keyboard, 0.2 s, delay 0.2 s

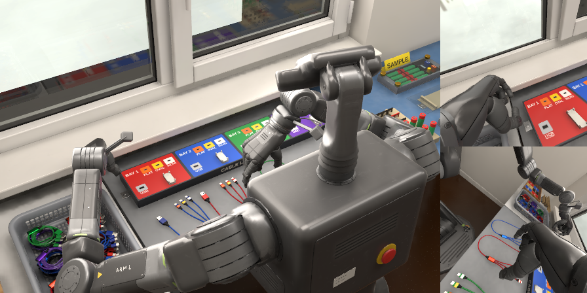R 107 1008 1016, 0 100 -1, -85 -1 -53, 55, tips 15 -3 124, 15 90 124, 6 44 75, -10 40 67, -21 39 60. L -279 1055 1111, 29 90 31, 51 13 -85, 13, tips 17 -27 106, 17 -67 108, 6 -43 75, -10 -40 66, -22 -39 60. Base. Camera 1160, 0 67 75, 100 0 0

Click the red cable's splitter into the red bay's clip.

R> f13 w1 x25 thumb 0 9 -13 index 0 -7 1
